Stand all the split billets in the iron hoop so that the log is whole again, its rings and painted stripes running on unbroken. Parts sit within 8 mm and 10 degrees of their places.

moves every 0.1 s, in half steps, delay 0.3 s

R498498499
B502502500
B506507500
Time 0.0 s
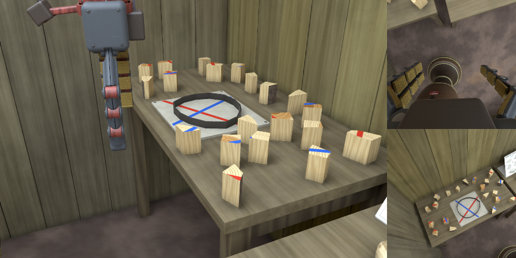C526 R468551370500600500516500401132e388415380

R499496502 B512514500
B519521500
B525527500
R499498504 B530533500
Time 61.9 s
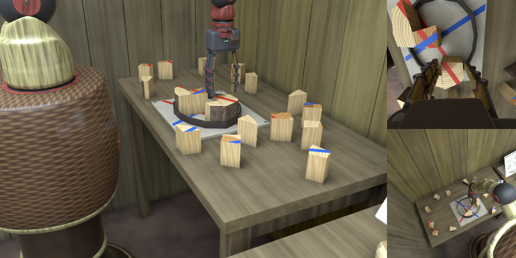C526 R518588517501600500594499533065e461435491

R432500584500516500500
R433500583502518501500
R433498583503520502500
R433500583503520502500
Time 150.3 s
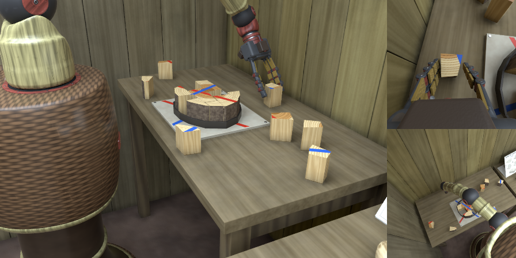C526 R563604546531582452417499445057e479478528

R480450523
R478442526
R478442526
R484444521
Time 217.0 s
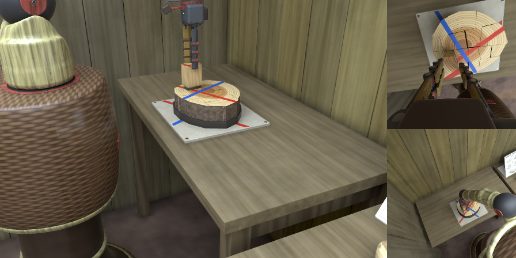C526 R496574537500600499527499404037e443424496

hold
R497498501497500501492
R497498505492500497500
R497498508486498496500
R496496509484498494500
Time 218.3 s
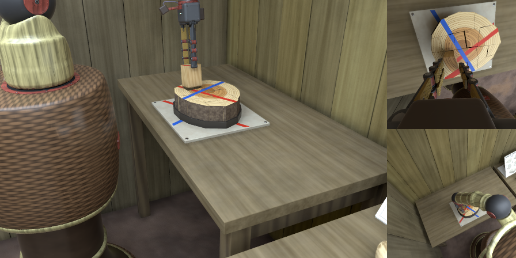C526 R495575540505598483528482406037e443427504

R498500496504500501500
R500502493511500502500
R501502488512500503500
R501502488511500505500
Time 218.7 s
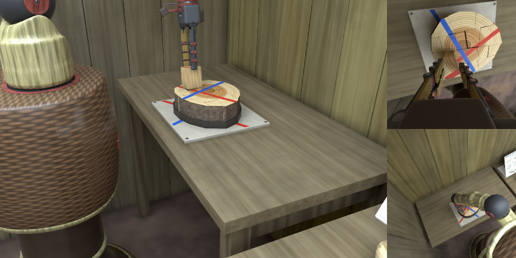C526 R495577541505598482528482406037e443428505

R499506490509500504500
R500506493508500503500
R500504493508500503500
R501504491509500501500
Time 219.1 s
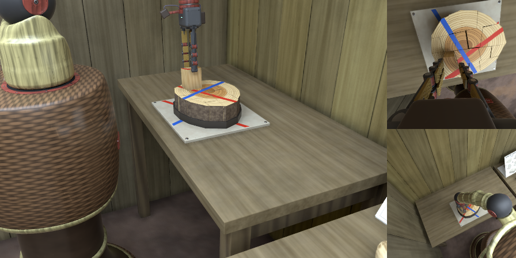C526 R495578539503599490528489405037e444427502

R501504491511500502500
R500502493
hold
hold
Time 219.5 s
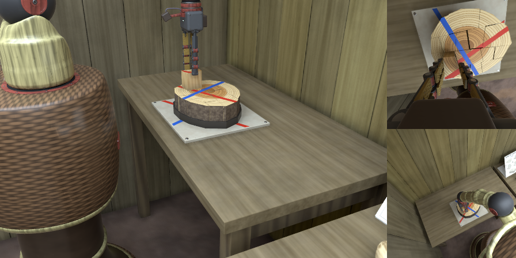C526 R496580538501600496528496404037e446427500

R498506499
R498514499
R499520497502498501500
R499520497
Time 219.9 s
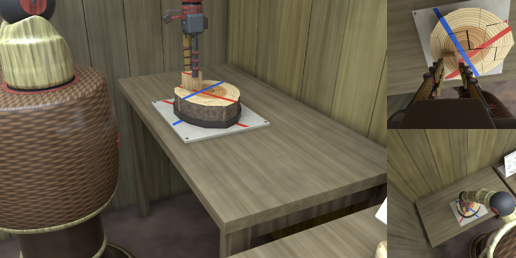C526 R496581537500600499528499404037e446427499

R498526496500500500500
R498528499
R498522499
R498512499
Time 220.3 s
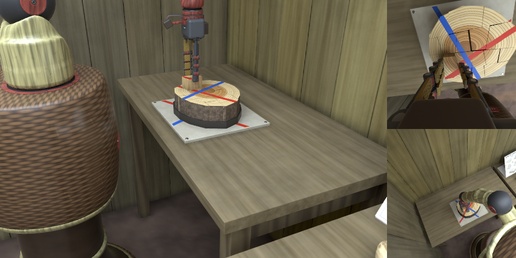C526 R496585537499600499529499404037e449430500

R499504497
R499504497
hold
hold
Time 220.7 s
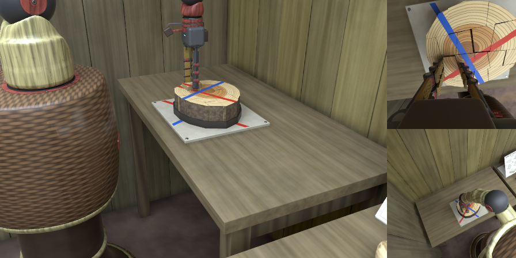C526 R496591537500600499529499404037e451433503

R497498498
hold
R497498498500500500510
R497498498500500500506
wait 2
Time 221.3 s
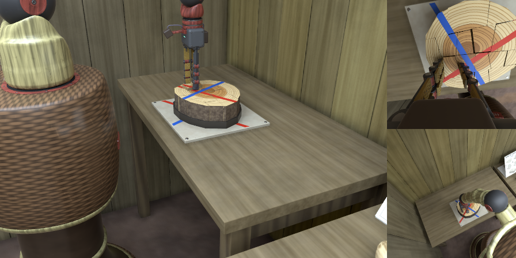C526 R496592537500600499529499404037e452433503

hold
hold
R499494497
R498476499
R498452499500500500540
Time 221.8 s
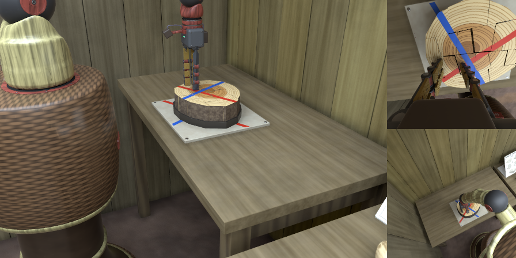C526 R496592537500600499529499404043e452433503

R498424499500500500540
R498406496500500500540
R499396497500500500540
R499398497499500502540
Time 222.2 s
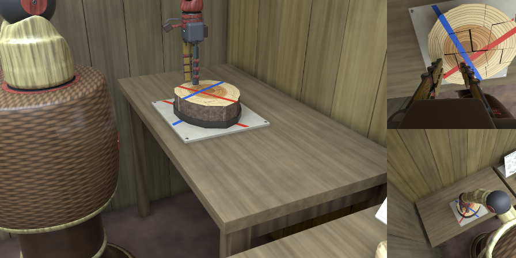C526 R496585537500600499529499404043e449431501

R498412499499500502540
R500426500499500502540
R498444499499500502540
R499460497500500500540
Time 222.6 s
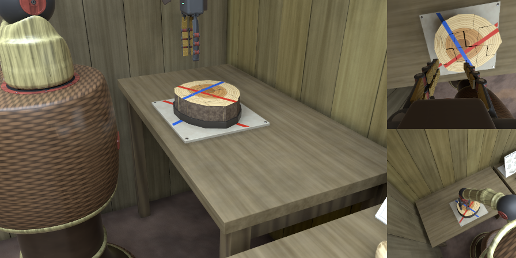C526 R496564537500600499529499404066e439421493

R499478497500500500540
R498490499500500500535
hold
hold
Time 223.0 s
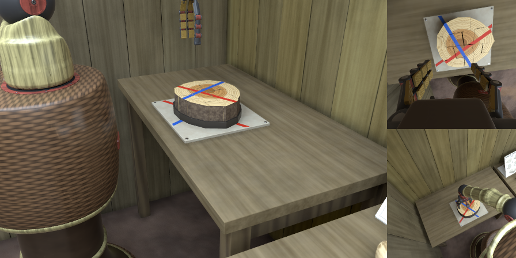C526 R496554537500600499529499404101e433417488

hold
hold
hold
R499496497
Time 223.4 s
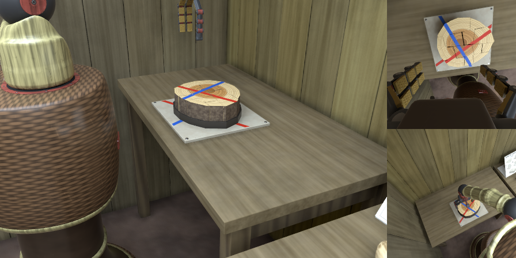C526 R496554537500600499529499404132e433416488

hold
R501496496
hold
hold
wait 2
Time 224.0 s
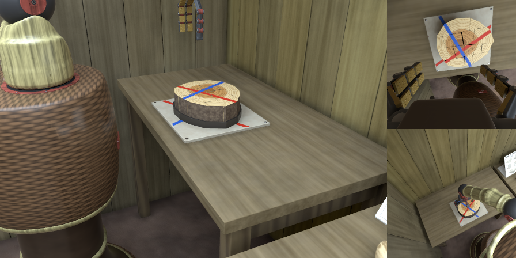C526 R496554537500600499529499404132e433416488

hold
hold
hold
hold
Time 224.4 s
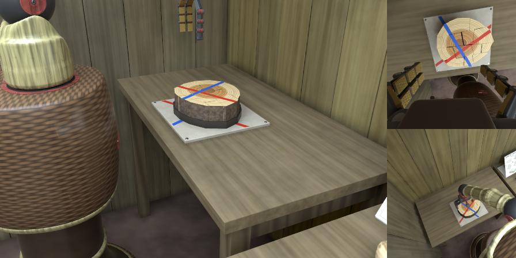C526 R496554537500600499529499404132e433416488

hold
hold
hold
hold
